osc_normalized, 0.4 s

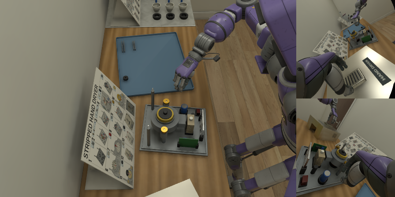R 421 -198 132, 18 18 -97, 69 68 26, 12, tips 15 34 124, 24 60 125, 6 60 125, -10 40 66. L 529 407 201, 0 0 -100, -36 93 0, 59, tips 14 -10 124, 24 -84 125, 6 -84 125, -10 -40 66. Base. Camera 570 589 1027, 0 -63 -78, -100 1 -1

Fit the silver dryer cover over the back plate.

[0.000, 0.000, 0.000, 0.000, 0.000, 0.000, 0.75, 0.000, 0.000, 0.000, 0.000, 0.000, 0.000, 0.000, 0.000, 0.000, 0.000, 0.000, 0.000, 0.001, -0.010, -0.127, 0.000, 0.000, 0.000, -0.23, 0.000, 0.000, 0.000, 0.000, 0.000, 0.000, 0.000, 0.000, 0.000, 0.000, 0.000, 0.000, 0.000, 0.000, 0.000]
